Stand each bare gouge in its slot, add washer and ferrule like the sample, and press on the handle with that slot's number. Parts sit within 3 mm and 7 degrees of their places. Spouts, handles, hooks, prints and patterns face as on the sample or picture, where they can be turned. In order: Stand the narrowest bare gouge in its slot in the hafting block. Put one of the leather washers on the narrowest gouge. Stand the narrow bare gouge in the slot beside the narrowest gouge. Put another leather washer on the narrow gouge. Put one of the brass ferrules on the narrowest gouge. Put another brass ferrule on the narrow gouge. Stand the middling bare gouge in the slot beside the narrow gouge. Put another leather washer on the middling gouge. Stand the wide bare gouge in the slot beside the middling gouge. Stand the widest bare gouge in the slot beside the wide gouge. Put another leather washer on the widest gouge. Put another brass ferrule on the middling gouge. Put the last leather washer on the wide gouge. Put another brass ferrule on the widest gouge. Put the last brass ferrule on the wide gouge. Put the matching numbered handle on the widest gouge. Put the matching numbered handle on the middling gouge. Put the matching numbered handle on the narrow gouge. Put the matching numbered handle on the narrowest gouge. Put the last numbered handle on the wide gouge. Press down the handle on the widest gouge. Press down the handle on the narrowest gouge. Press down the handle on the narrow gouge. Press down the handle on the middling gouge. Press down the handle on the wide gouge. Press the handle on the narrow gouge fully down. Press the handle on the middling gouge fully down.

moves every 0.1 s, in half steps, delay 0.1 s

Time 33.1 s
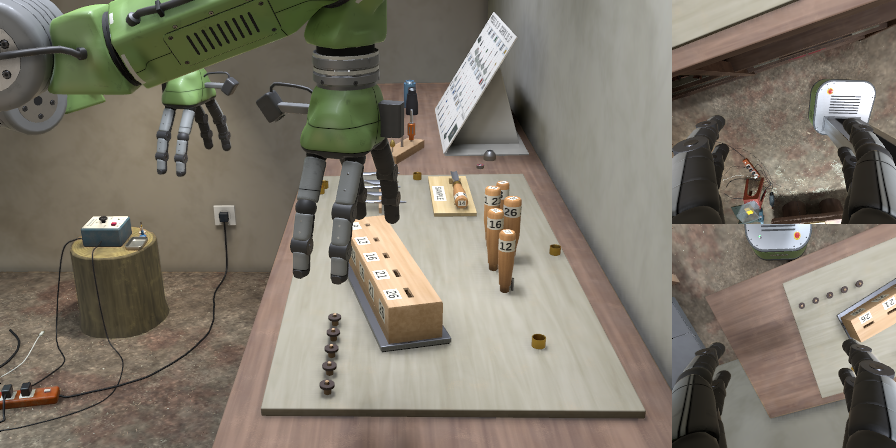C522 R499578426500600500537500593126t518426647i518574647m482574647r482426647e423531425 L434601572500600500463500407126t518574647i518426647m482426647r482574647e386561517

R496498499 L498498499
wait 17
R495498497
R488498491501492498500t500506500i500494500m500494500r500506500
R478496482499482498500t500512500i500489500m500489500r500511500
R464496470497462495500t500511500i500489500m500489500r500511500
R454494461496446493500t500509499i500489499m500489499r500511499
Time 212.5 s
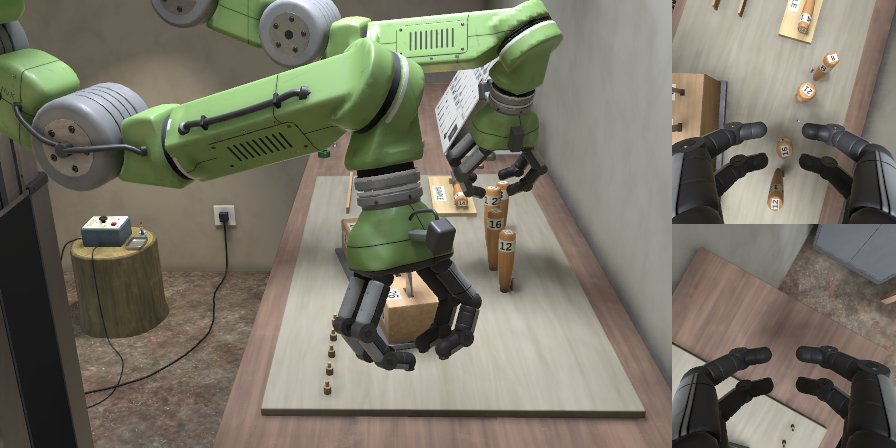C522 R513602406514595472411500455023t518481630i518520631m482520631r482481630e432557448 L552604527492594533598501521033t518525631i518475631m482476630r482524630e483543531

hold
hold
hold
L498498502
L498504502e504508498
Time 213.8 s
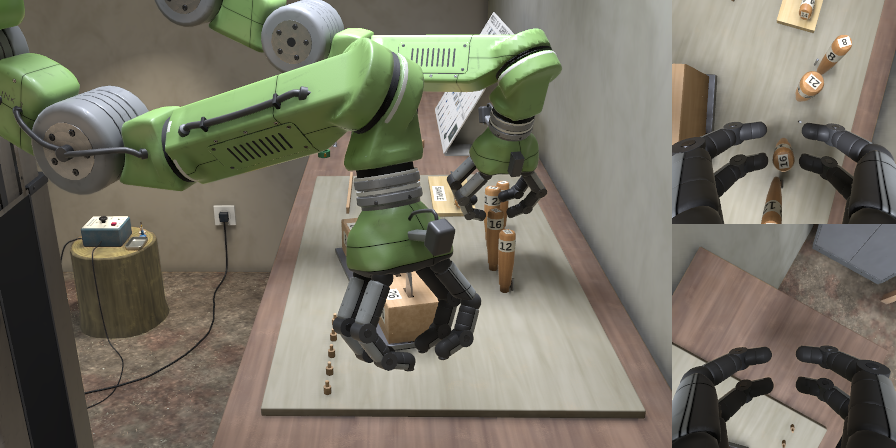C522 R513602406514595472411500455023t518481630i518520631m482520631r482481630e432558447 L552613526493594533598500520033t518525631i518475631m482476630r482524630e484546530

L498506502t500488500i500511500m500511500r500489500
Lt500488500i500512500m500512500r500488500
Lt500501499i500502499m500502499r500498499
Lt500503498i500501497m500503497r500497497
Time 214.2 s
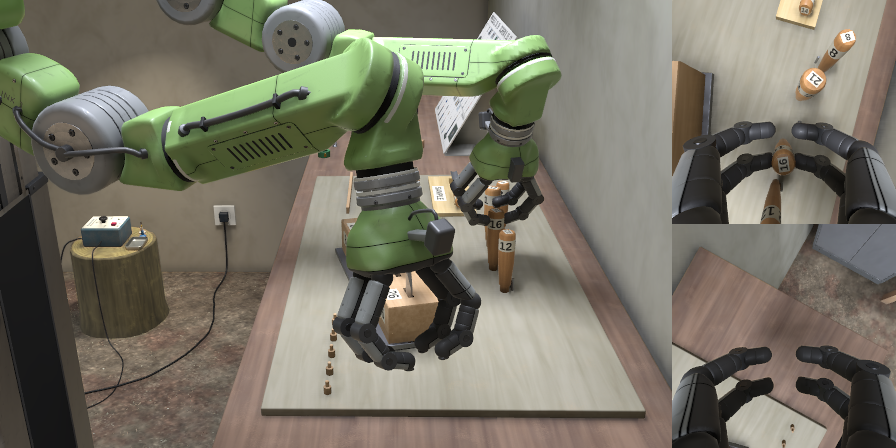C522 R513602406514595472411500455023t518481630i518520631m482520631r482481630e432558447 L553614526493594533598500520013t518514630i518485631m482482632r482518632e484546530

L496500502t500501498i500503496m500506495r500494495
Lt500497498i500505497m500507496r500493496
Lt500495499i500507498m500509496r500491496
hold
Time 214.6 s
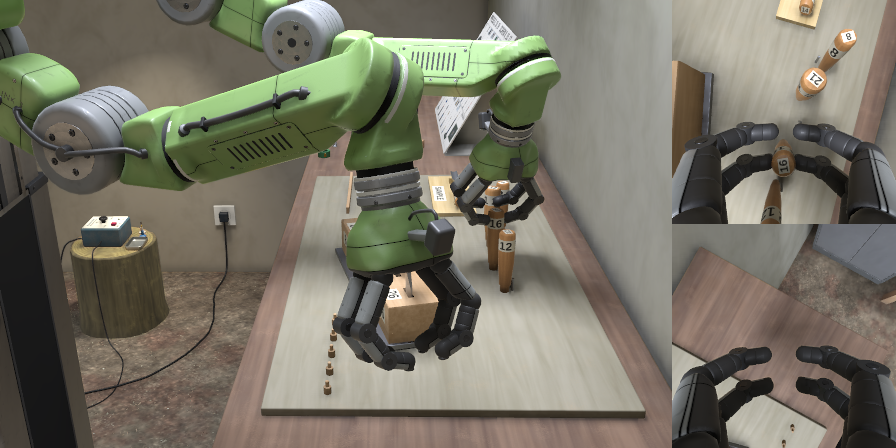C522 R513602406514595472411500455023t518481630i518520631m482520631r482481630e433558447 L552615527493594533598500520010t518515628i518489627m482483629r482517629e484546530

hold
Li500501500
hold
L496494502
L496488502
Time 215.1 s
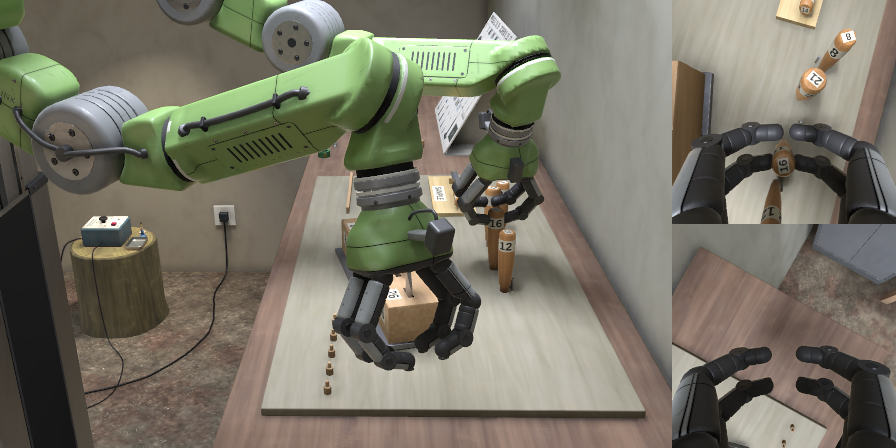C522 R513602406514595472411500455023t518481630i518520631m482520631r482481630e432558447 L552615527493594533598500520005t518512628i518491627m482483629r482517629e484546530

L498480502
L498476502
L496474502
L496478502
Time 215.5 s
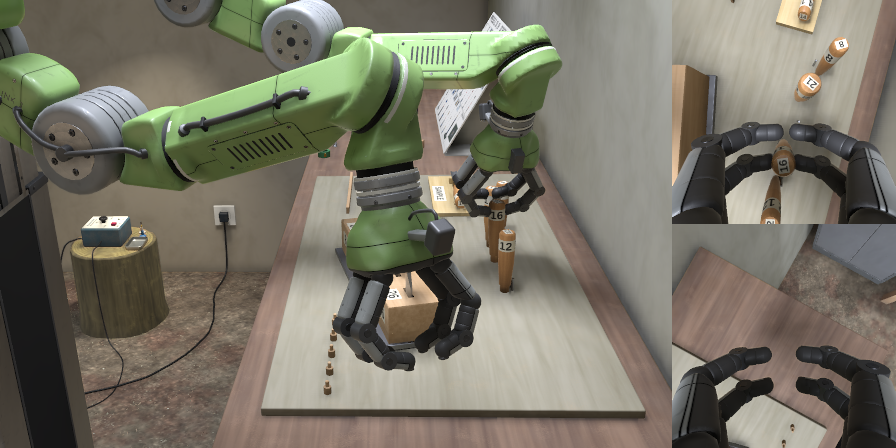C522 R513602406514595472411500455023t518481630i518520631m482520631r482481630e432558447 L552610527493594533598500520005t518512628i518491627m482483629r482517629e483546531

L498482502
L496492502
hold
hold
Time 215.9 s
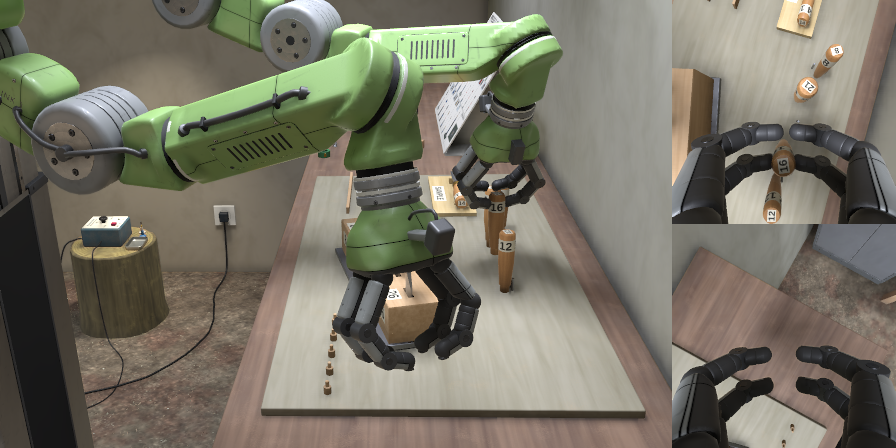C522 R513602406514595472411500455023t518481630i518520631m482520631r482481630e433558447 L552608527493594533598500520005t518512628i518491627m482483629r482517629e483545531

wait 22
L492492498498490496500
L488484497498478492500
L482474493493460486500
L477468491491444481500
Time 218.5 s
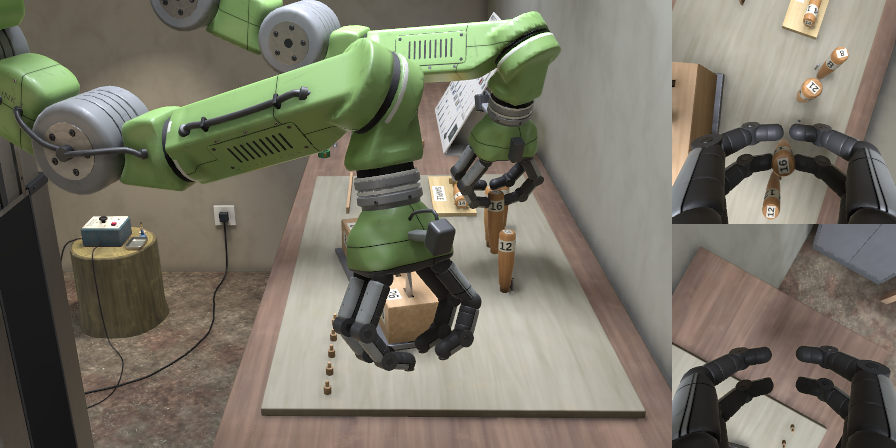C522 R513602406514595473411500455023t518481630i518520631m482520631r482481630e432558447 L551606526493595531595497531005t518512628i518491627m482483629r482517629e481547531

L473468492489432479500
L475470491487424481500
L477470491485422483500
L480472493485422485500
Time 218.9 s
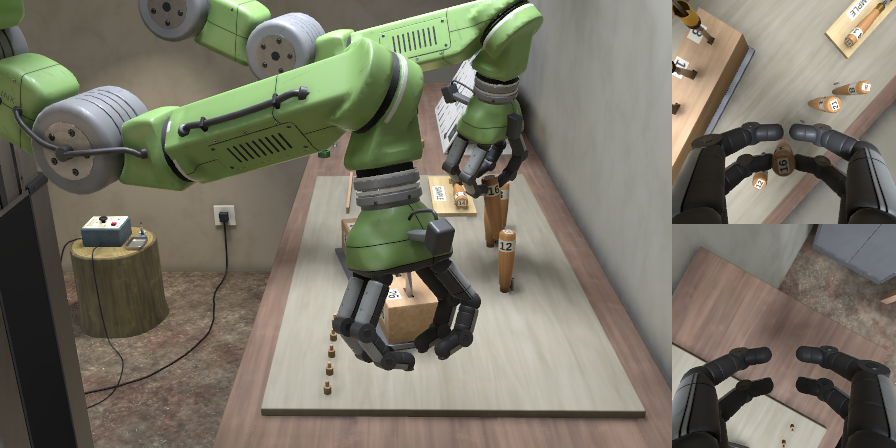C522 R513602406514595473411500455023t518481630i518520631m482520631r482481630e433558447 L547601523495598522573489567005t518512628i518491627m482483629r482517629e477551534

L480476493485420489500
L482476493483420491500
L482476493484420493500
L482474495484420495500
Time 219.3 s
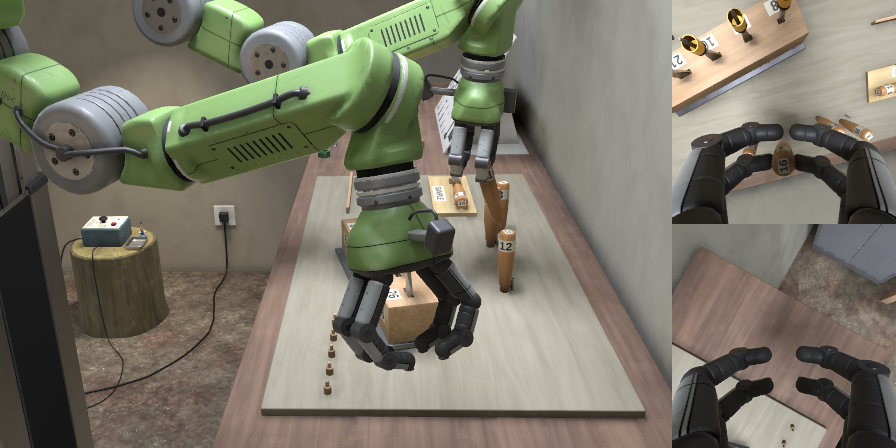C522 R513602406514595473411500455023t518481630i518520631m482520631r482481630e433558447 L544596521496600508524493597005t518512628i518491627m482483629r482517629e474555537

L482476493484422499500
L482476495484422501500
L482476493484420505500
L480476493482420507500
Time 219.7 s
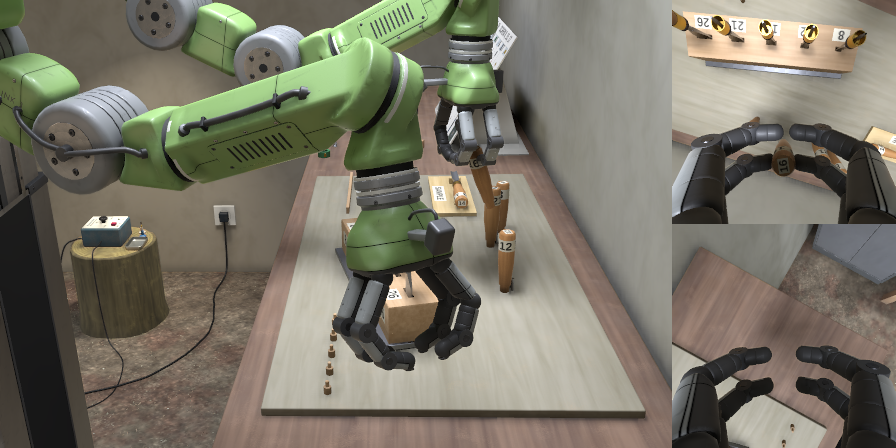C522 R513602406514595473411500455023t518481630i518520631m482520631r482481630e433558447 L540591519498600493461506592005t518512628i518491627m482483629r482517629e471556541

L480474493482420507500
L480474493483420511500
L479472491483422513500
L477472491481424515500
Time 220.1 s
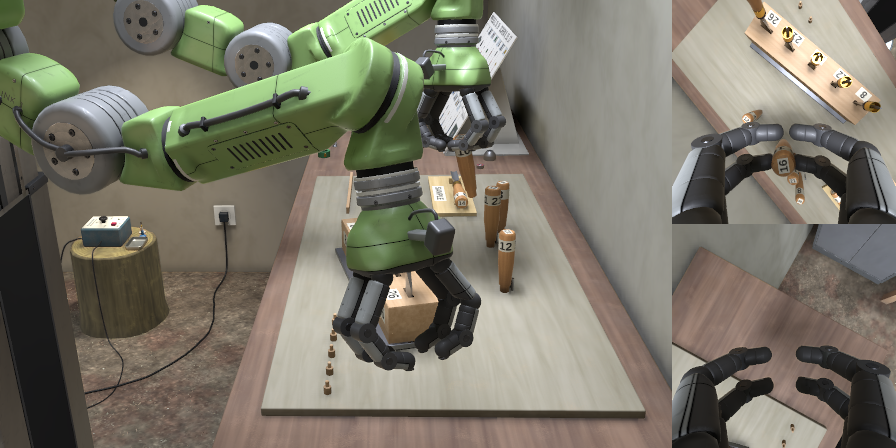C522 R513602406514595472411500455023t518481630i518520631m482520631r482481630e433558447 L537586517499598481421511560005t518512628i518491627m482483629r482517629e468555543

L477470491481428517500
L475468489483434519500
L479474491489450515500
L484480493493468510500
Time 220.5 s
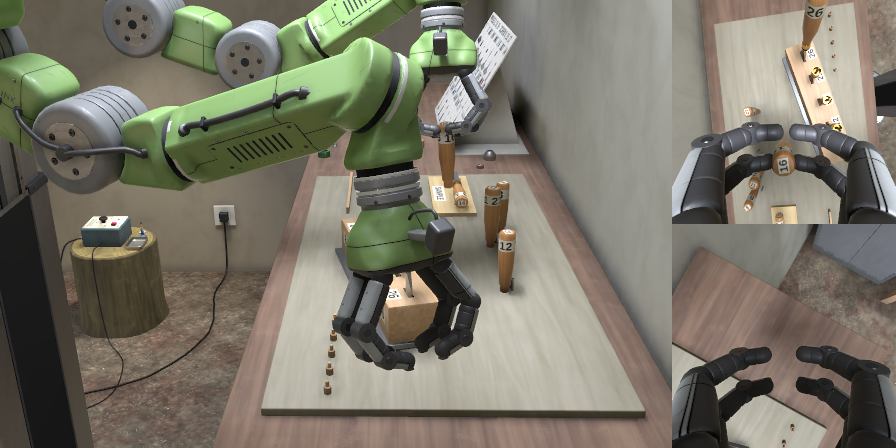C522 R513602406514595472411500455023t518481630i518520631m482520631r482481630e433558447 L532579514501595468400503507005t518512628i518491627m482483629r482517629e463554545

hold
L496496500498496502500
hold
hold
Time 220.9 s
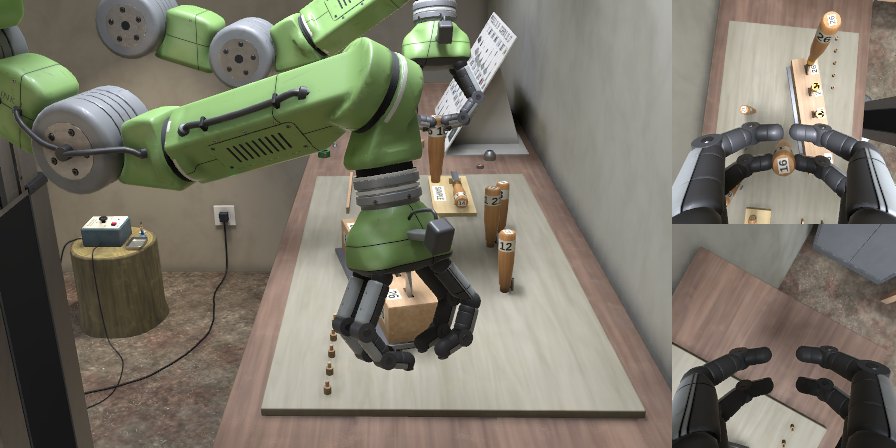C522 R513602406514595472411500455023t518481630i518520631m482520631r482481630e433558447 L530578513501594466400500498005t518512628i518491627m482483629r482517629e462554546

hold
hold
hold
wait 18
L488498493
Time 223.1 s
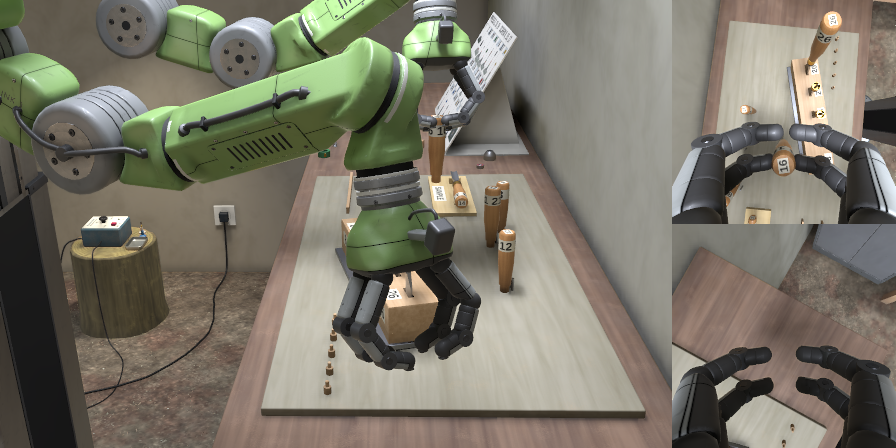C522 R513602406514595472411500455023t518481630i518520631m482520631r482481630e433558447 L531578513501594466400500498005t518512628i518491627m482483629r482517629e462554546

L477498485
L460500472
L446500463
L437502458
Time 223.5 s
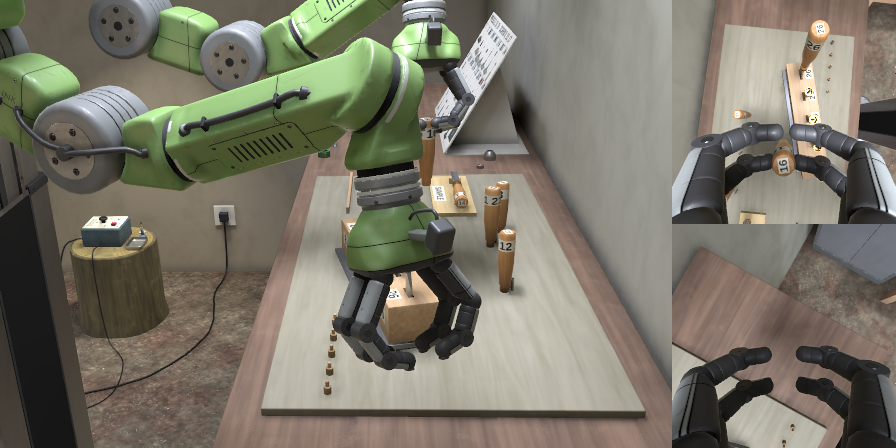C522 R513602406514595472411500455023t518481630i518520631m482520631r482481630e433558447 L524578508501594466400500497005t518512628i518491627m482483629r482517629e456555544

L437502458
L444504461
L456508471
L477512483
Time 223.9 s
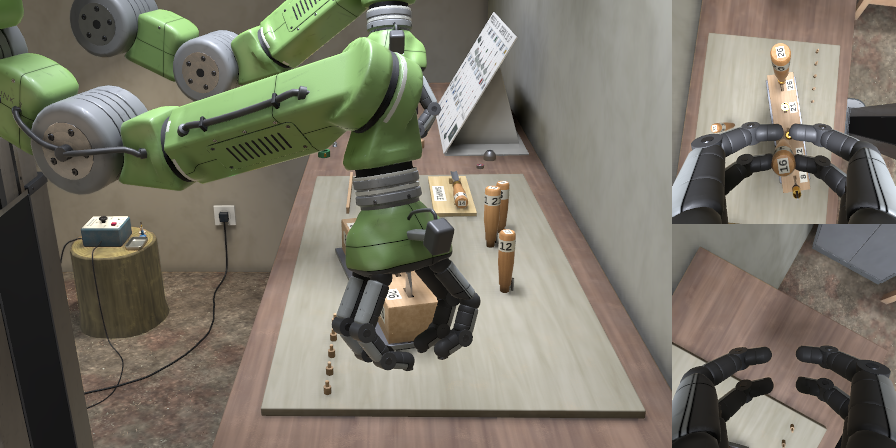C522 R513602406514595472411500455023t518481630i518520631m482520631r482481630e433558447 L512579500502594466400501497005t518512628i518491627m482483629r482517629e448559543

L492514494
L498514500
L498514502
L498512502
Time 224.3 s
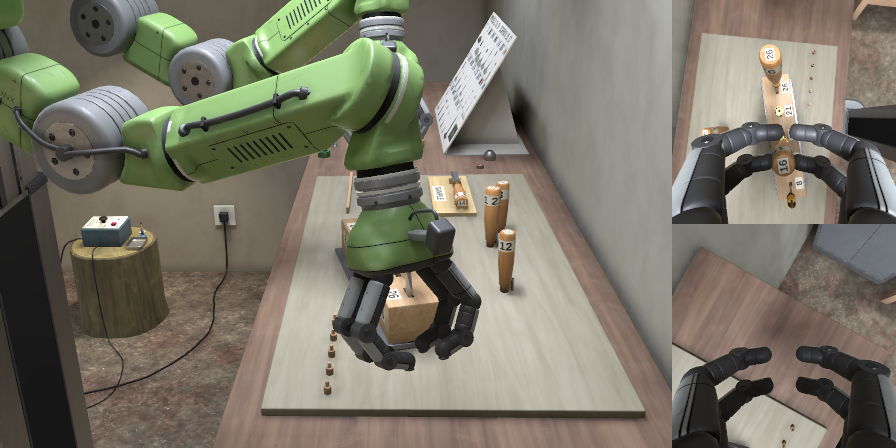C522 R514602406514595472411500455023t518481630i518520631m482520631r482481630e433558447 L512582499501594466400500498005t518512628i518491627m482483629r482517629e448561543

L496510502
hold
Le490472505
hold
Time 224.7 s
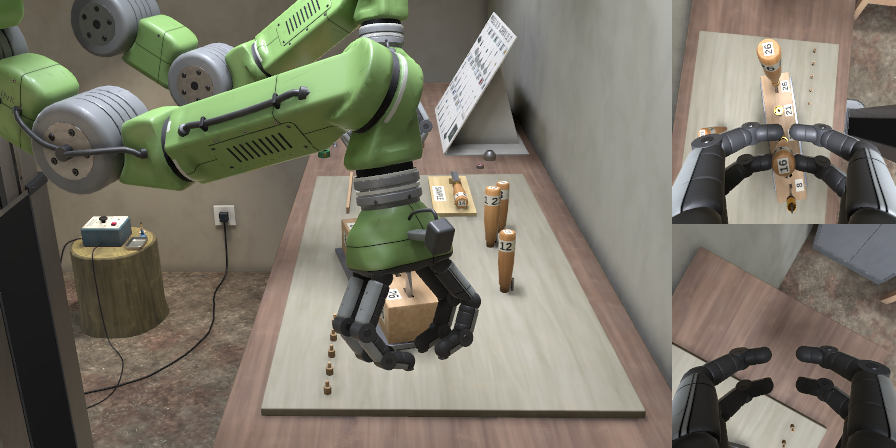C522 R513602406514595472411500455023t518481630i518520631m482520631r482481630e433558447 L511583499501594466400500498005t518512628i518491627m482483629r482517629e447562543

hold
Le490470503
Le490470503
Le490470503
Le490470503
Le490470503
Le490470503
Le490470503
Le490470503
Le490470503
Le490470503
Le490470503
Le490470503
Le490470503
Le490470503
Le490470503
Le490470503
Le490470503
Le490470503
Le490470503
Le490470503
hold
L498502500
L498508500
L498514502
L498518502e498506502
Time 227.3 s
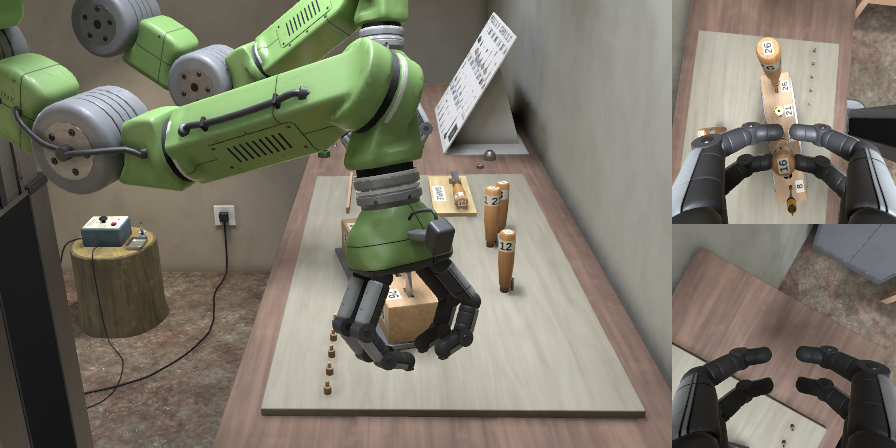C522 R513602406514595472411500455023t518481630i518520631m482520631r482481630e433558447 L511585499501594466400500498005t518512628i518491627m482483629r482517629e447564543

L498512502e498502502
L498506502e500500502
Lt500501500i500499500m500508497r500492497e502500500
Lt500505501i500493502m500502499r500498499
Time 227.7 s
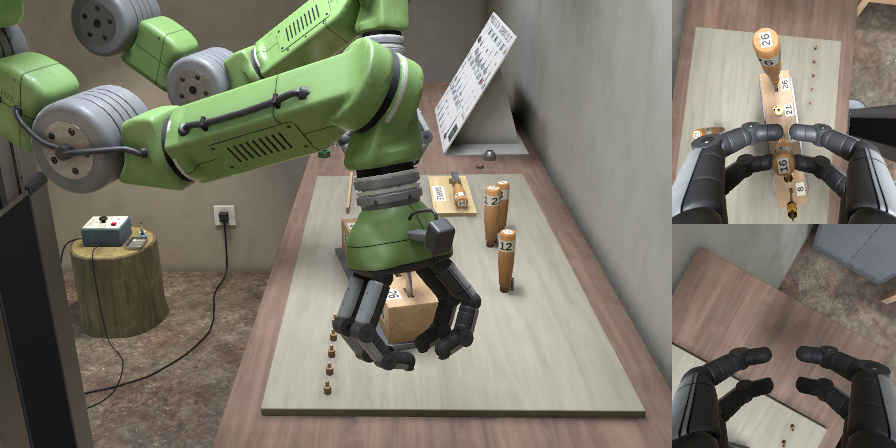C522 R513602406514595472411500455023t518481630i518520631m482520631r482481630e433558447 L512587499501594466400500498005t518512628i518491627m482483629r482517629e447564543

Lt500510503i500487504m500496501r500504501
Lt500511503i500485504m500493501r500507501
L498496500m500493501r500507501
hold
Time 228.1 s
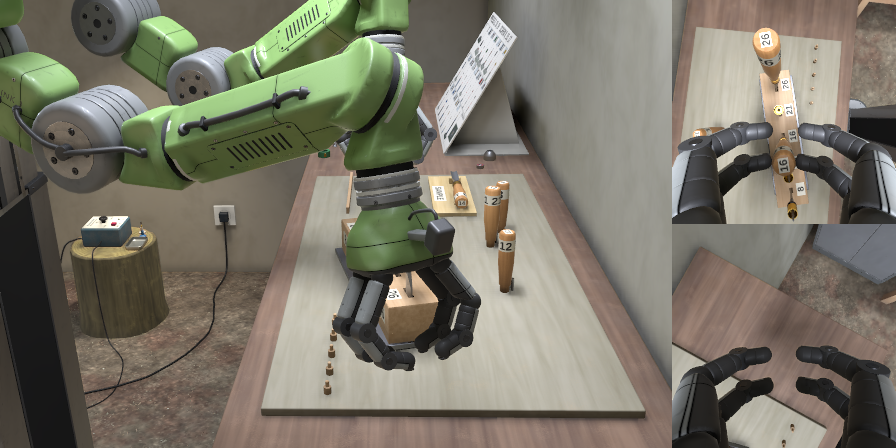C522 R513602406514595472411500455023t518481630i518520631m482520631r482481630e433558447 L512587499501594466400500498030t518523631i518478631m482477630r482523630e447564543

L496490502i500498500m500498500r500502500
L496480502
L498472502
L498470500
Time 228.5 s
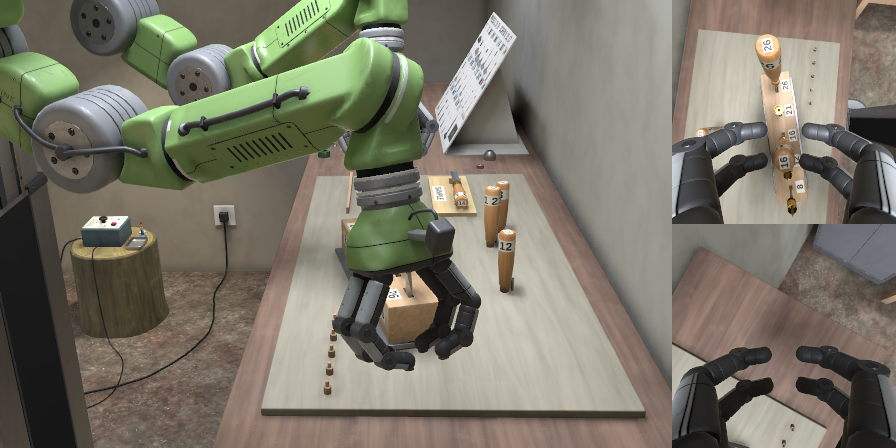C522 R513602406514595472411500455023t518481630i518520631m482520631r482481630e433558447 L512584499501594466400500498033t518525631i518476631m482475631r482525630e447563543

L498474500
hold
hold
hold
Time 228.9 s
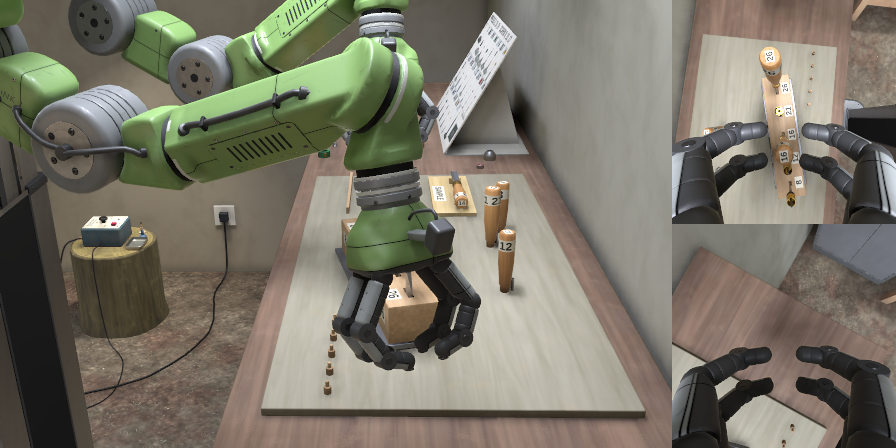C522 R513602406514595472411500455023t518481630i518520631m482520631r482481630e433558447 L512580499501594466400500498033t518525631i518476631m482475630r482525630e448560543

L498498502
R500498508t500495500i500504500m500504500r500495500 L500496506
R507498520 L507492512
R516500541r500496500 L518494527
R528502568 L535504550
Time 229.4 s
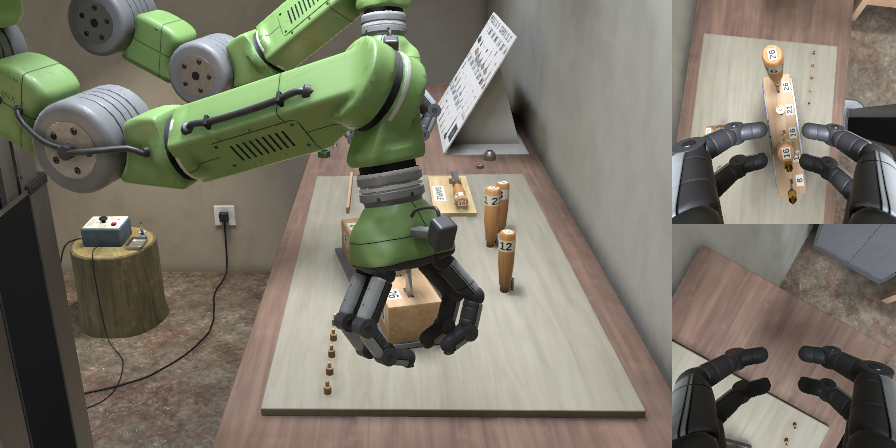C522 R515602410514595472411500455031t518476630i518523631m482523631r482476631e434558448 L513579502501594466400500498033t518525631i518476631m482475630r482525630e449558543

R539502590 L546518573
R546500603 L549528591
R548500607 L544534602
R547502609500500498500 L534538606
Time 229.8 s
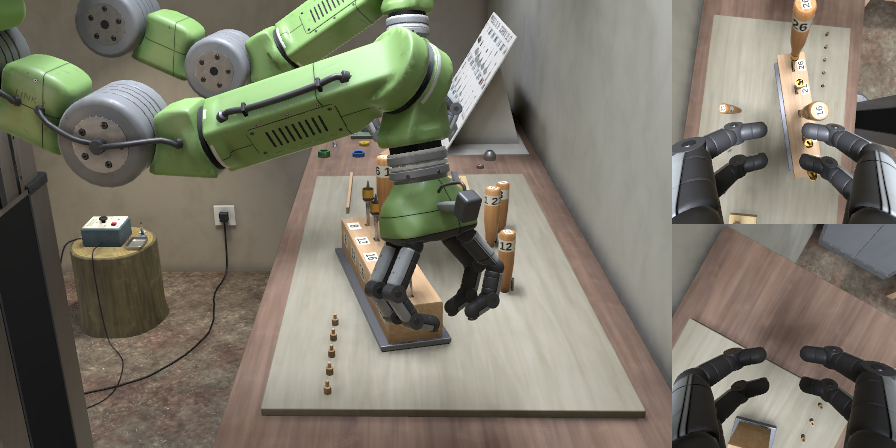C522 R524603430514595472411500455032t518476630i518524631m482524631r482476631e440557452 L523585519501594465400500498033t518525631i518476631m482475630r482525630e454558549

R547500609 L522538609
R547500609500500498500 L512538607
R546500607 L502540608
R546502607500500498500 L494540609
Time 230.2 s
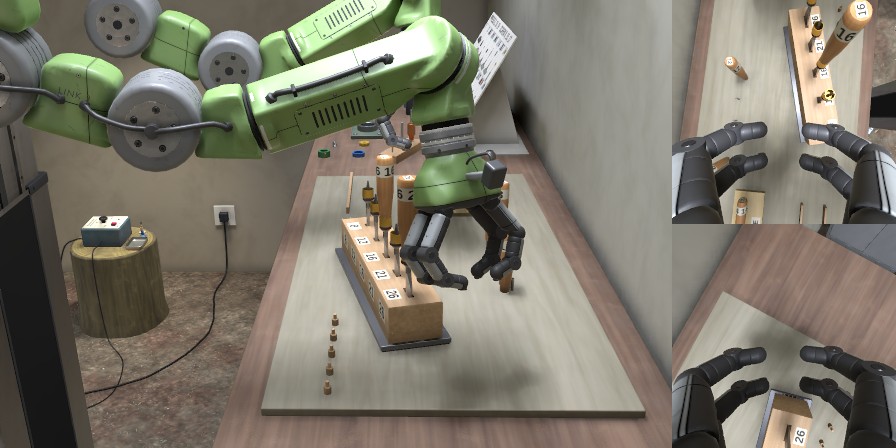C522 R533603450514595471411500455032t518476630i518524631m482524631r482476631e447556458 L527592538501594465400500498033t518525631i518476631m482475630r482525630e454560554

R548502605 L486538605
R548502605500498498500 L478536597
R546500605500498498500 L473530582
R546500605 L477518557
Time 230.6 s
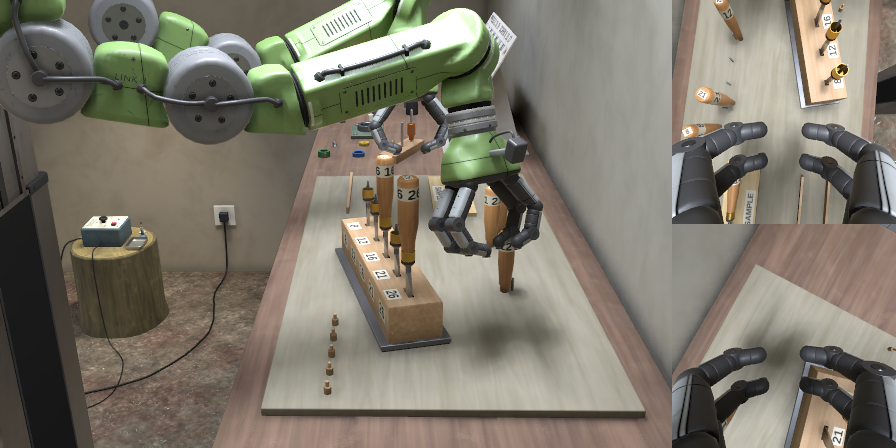C522 R545604475515594470411499455032t518476630i518524631m482524631r482476631e462550470 L524601561501594465400500498033t518525631i518476631m482475630r482525630e451562562

R546500603 L484508531
R544500598
R537500582 L496500500
R525500555502500498500 Le500466500
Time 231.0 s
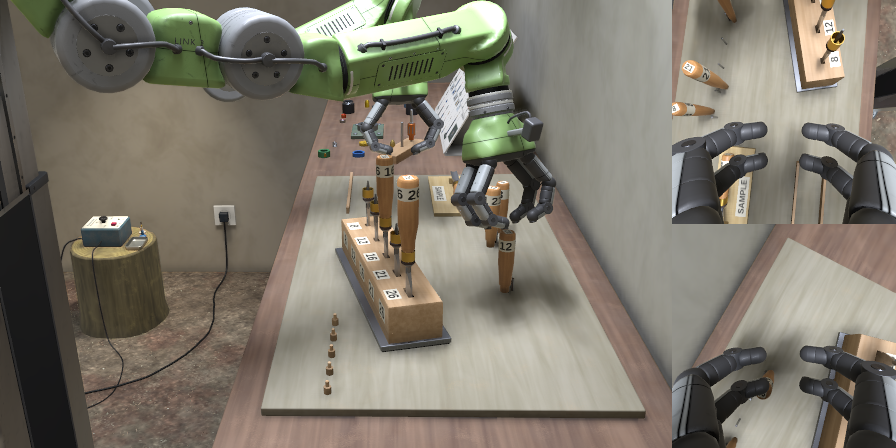C522 R554605495515594469411499455032t518476630i518524631m482524631r482476631e474540482 L522602566501594466400500498033t518525631i518476631m482475630r482525630e450562563

R514500529 Le500466500
R505498510 Le500466500
R498498500 Le500466500
hold
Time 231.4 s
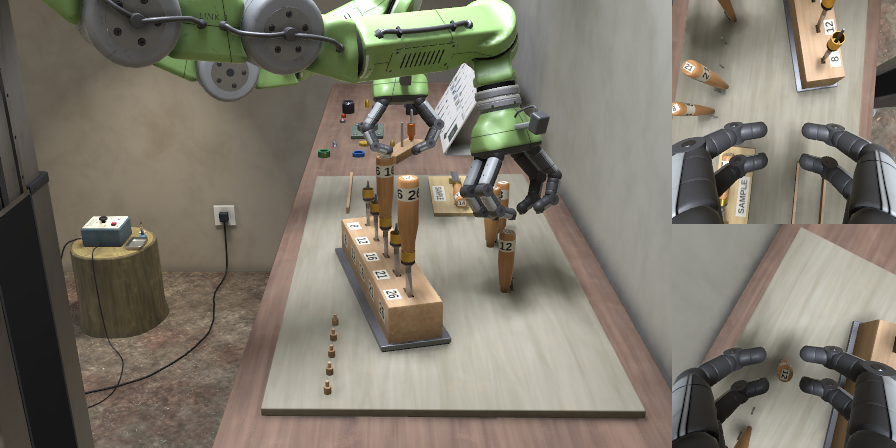C522 R556605499515594470411500455032t518476630i518524631m482524631r482476631e477537485 L522602566501594466400500498033t518525631i518476631m482475630r482525630e450562563

hold
Le500466500
Le500466500
R498498494 L498498496
L498498494
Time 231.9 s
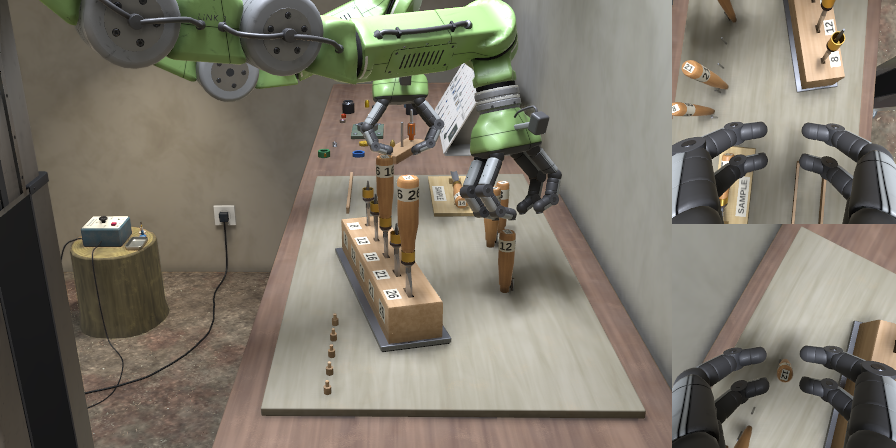C522 R556605499515594470411500455032t518476630i518524631m482524631r482476631e477537485 L522602566501594466400500498033t518525631i518476631m482475630r482525630e450562563

Le500468498
Le500466500
Le500466500
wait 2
R498508498
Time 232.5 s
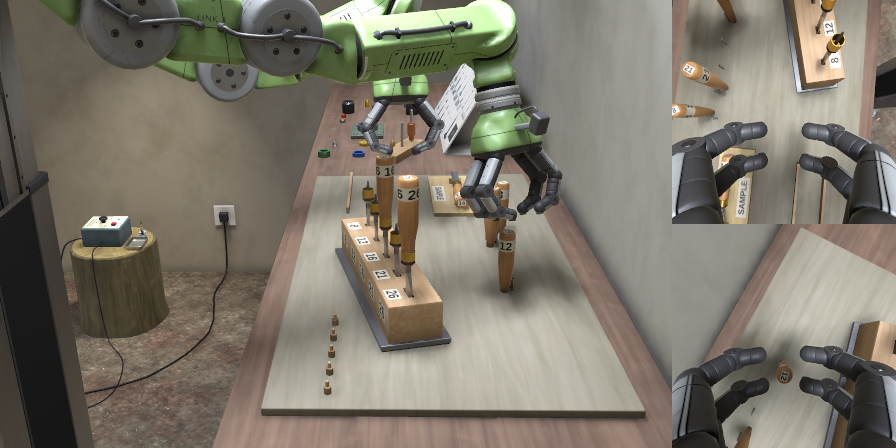C522 R556605499515594470411500455032t518476630i518524631m482524631r482476631e477537485 L522602565501594466400500498033t518525631i518476631m482475630r482525630e450562563

R498518498
R496526498
R496530498
R496528498
